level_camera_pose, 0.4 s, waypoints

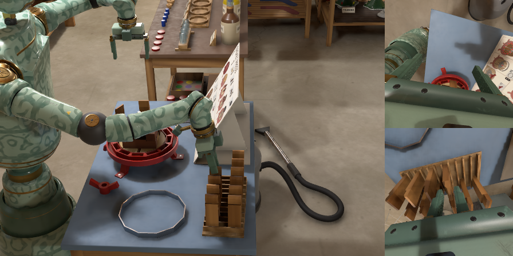R 23 982 1337, 21 98 -3, 12 0 99, 24. L -265 859 1882, 0 100 0, 100 0 -7, 110. Base. Camera 1915, -2 53 85, 100 4 0
R506745584521598497512500599024 L434715721500600500600500493110 B500500500

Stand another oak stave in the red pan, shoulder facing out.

R506749584521598498512500599000
